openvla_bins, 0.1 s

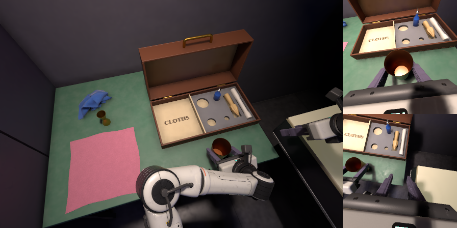R 433 60 623, -9 18 98, 96 -23 13, 50. L 197 148 736, -20 -21 96, 96 -24 15, 71. Base. Camera 1584, -1 -53 -85

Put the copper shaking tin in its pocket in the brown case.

128 128 128 128 128 128 100 128 120 124 128 130 132 121 128 128 128
